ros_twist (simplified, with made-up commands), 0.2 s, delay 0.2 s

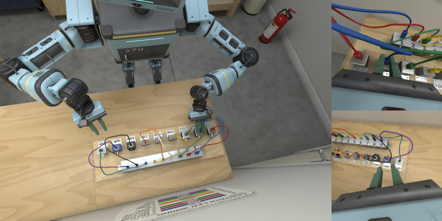R 497 -244 1097, 46 17 -87, 35 -94 1, 24. L 548 227 934, 78 0 -63, 1 -100 1, 15. Base. Camera 706 -73 1847, -31 14 -94, 19 98 9

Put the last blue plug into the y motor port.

right_twist: {linear: {x: 0.000, y: 0.000, z: 0.000}, angular: {x: 0.00, y: 0.00, z: 0.00}}
right_gripper: {position: 0.024}
left_twist: {linear: {x: 0.000, y: 0.000, z: 0.015}, angular: {x: 0.00, y: -0.03, z: 0.00}}
left_gripper: {position: 0.000}
cmd_vel: {linear: {x: 0.000, y: 0.000}, angular: {z: 0.00}}
